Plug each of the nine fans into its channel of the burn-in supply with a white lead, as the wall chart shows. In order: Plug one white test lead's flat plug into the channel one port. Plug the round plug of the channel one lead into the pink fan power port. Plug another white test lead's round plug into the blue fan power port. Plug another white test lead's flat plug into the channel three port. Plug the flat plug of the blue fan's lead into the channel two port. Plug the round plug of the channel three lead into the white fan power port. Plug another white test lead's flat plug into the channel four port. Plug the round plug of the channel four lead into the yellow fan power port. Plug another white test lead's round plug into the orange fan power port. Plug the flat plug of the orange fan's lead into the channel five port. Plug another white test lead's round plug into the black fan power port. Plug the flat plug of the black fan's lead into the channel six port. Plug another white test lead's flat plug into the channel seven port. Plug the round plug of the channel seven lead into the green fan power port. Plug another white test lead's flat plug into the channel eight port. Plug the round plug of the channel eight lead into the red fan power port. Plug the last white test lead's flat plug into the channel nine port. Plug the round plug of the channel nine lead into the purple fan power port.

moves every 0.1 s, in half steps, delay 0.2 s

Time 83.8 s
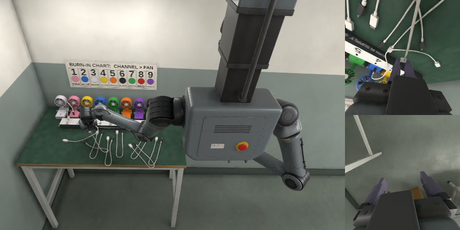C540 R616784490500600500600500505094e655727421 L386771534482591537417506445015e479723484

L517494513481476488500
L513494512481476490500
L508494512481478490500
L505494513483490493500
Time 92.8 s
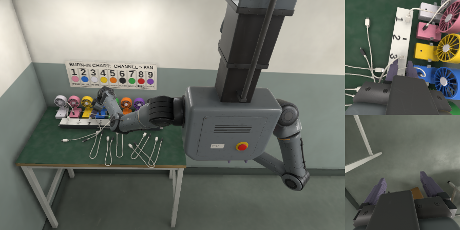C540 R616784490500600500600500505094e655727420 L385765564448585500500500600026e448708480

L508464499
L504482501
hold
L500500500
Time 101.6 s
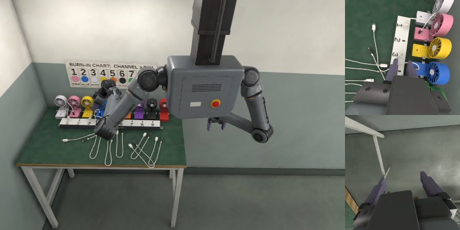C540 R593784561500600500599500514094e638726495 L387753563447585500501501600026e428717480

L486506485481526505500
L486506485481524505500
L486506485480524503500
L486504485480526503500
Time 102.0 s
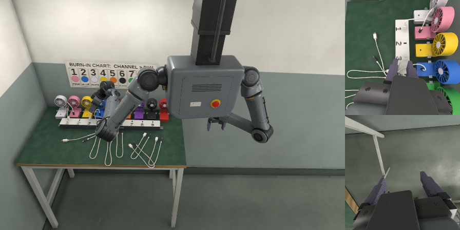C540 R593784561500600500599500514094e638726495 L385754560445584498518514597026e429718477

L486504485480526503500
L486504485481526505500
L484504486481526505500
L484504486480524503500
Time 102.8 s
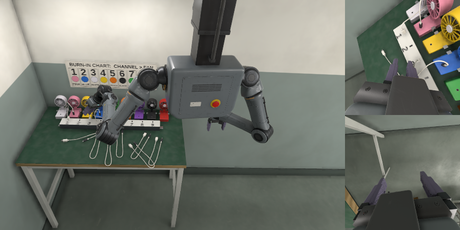C540 R593784561500600500599500514094e638726495 L378756554440580495549542576026e432717471

L486502485478524503500
L484500486478524503500
L486502485478522502500
L486502485478522502500
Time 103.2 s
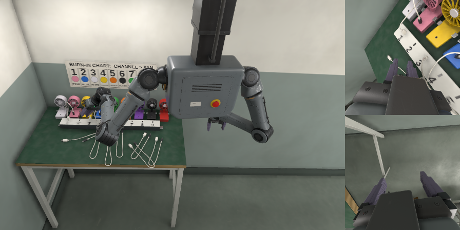C540 R593784561500600500599500514094e638726495 L374756550436577495562556555026e432716467

L486502485478522502500
L486502485476522502500
L486502485476522502500
L484502486478522503500
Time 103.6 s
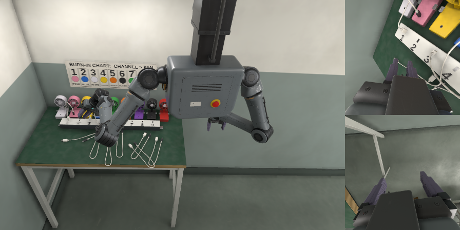C540 R593784561500600500599500514094e638726495 L371757547434575493569564532026e432714465

L484502486478522503500
L486500485478522502500
L486502485478524502500
L486504485476524502500
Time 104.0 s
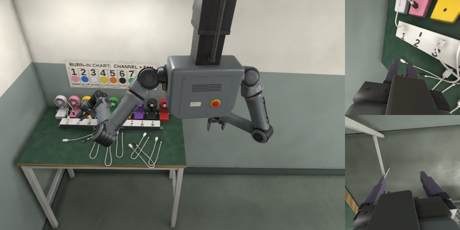C540 R593784561500600500599500514094e638726495 L368757543431572491571570508026e430711462

L484502486476522502500
L484502486478522502500
L486504485478522502500
L486506485475520500500
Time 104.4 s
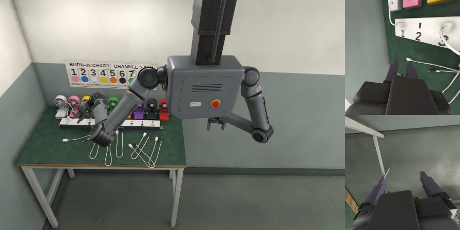C540 R593784561500600500599500514094e638726495 L364758540428569491570570482026e429708460

L486508485473518501500
L486510485474520503500
L486510485475520500500
L486512485475520500500
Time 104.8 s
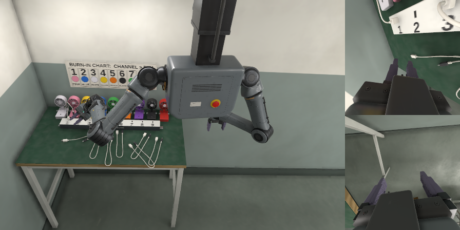C540 R593784561500600500599500514094e638726495 L361759537426567489564564458026e426704458

L486514485473518501500
L486514485473518501500
L486514485475520500500
L486516485475520500500
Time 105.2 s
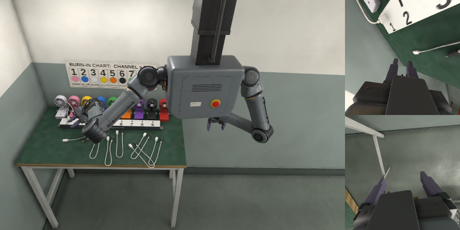C540 R593784561500600500599500514094e638726495 L358762533424564487556554437026e422699457

L486518485473520501500
L486518487473520501500
L484518486475520500500e480478509
L486520487475520500500e480478511
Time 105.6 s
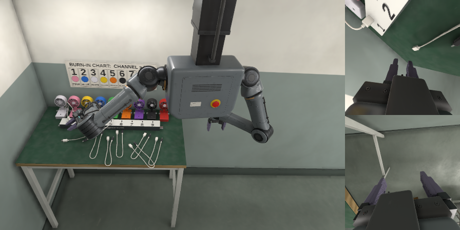C540 R593784561500600500599500514094e638726495 L354765530422561487544539419026e417693458

L488524485473518501500e478478518
L486526485473518501500e479480522
L484530486473518501500
L486534487473516501500
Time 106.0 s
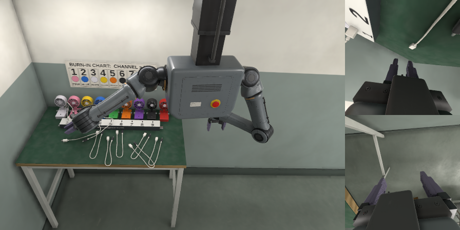C540 R593784561500600500599500514094e638727495 L352769527420558487533524409026e412687461

L489530490479512499500
L492520494485508500500
L497510495492506500500
L500504498
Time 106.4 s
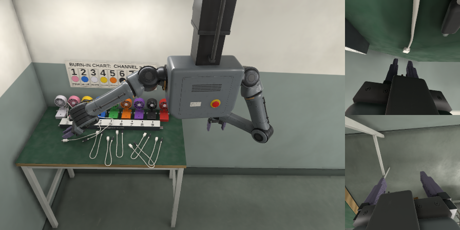C540 R593785561500600500599500514094e638727495 L348776524418555486520505402026e408685468

hold
hold
L500512500
L500522498
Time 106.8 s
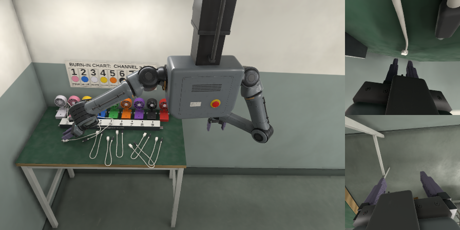C540 R593784561500600500599500514094e638727495 L347778524417554486517500401026e407684469

L502526500
L502524500
L500516500
hold
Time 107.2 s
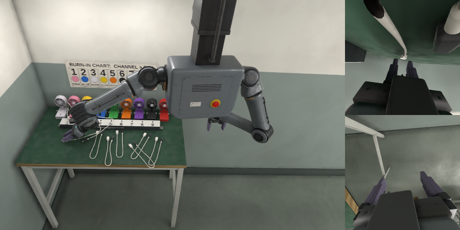C540 R593784561500600500599500514094e638727495 L348782523417554486517500401026e407686471

hold
hold
L500500500500500500474
hold
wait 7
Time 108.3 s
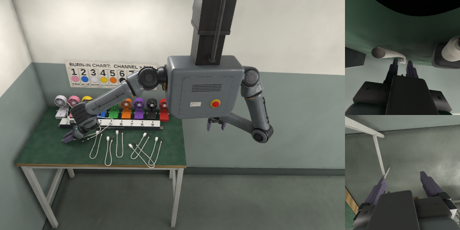C540 R593784561500600500599500514094e638727495 L348784523417554486517500401026e407687472

hold
hold
hold
hold
hold
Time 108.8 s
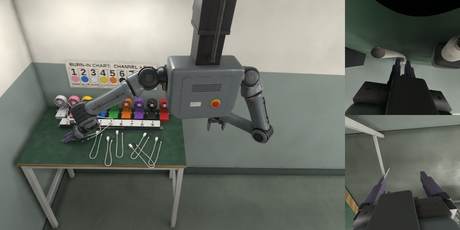C540 R593784561500600500599500514094e638727495 L348784523417554486517500401015e407687472

L500484500501494496500
L500470502501486489500
L499464504502480485500
L500462508506476484500
L503466514510474483500
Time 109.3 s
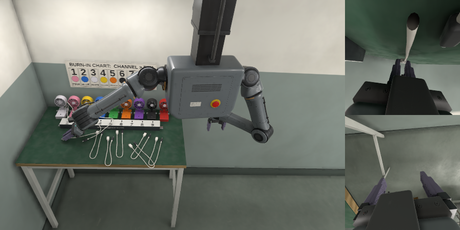C540 R593784561500600500599500514094e638727495 L348780524422559481524500403015e410689468

L505470519510474481500
L506474523510476481500
L506478525510476483500
L507484527510474483500
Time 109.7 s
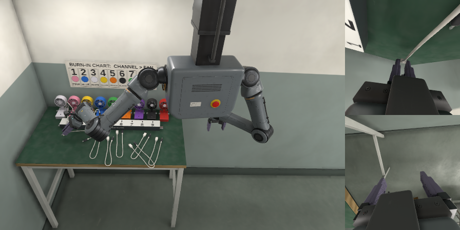C540 R593784561500600500599500514094e638727495 L348773527436571471542502409015e422706466

L507486527512474481500
L509488527512474481500
L510490524510474481500
L509492520511476485500
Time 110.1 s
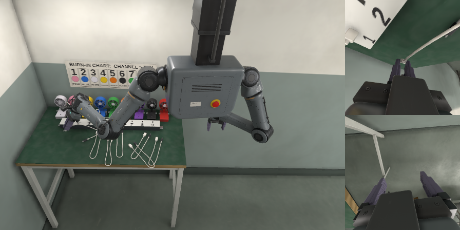C540 R593784561500600500599500514094e638727495 L350769533453582467559502420015e431720481

L508492515514474488500
L507494511517472494500
L507496511518472497500
L505496511518474497500
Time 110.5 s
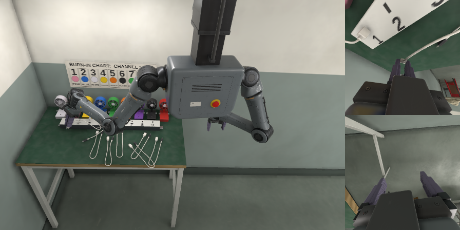C540 R593784561500600500599500514094e638727495 L352767537470590468574502433015e434725495

L505496511518472497500
L504496509518472497500
L504496509518472497500
L506498509518472497500
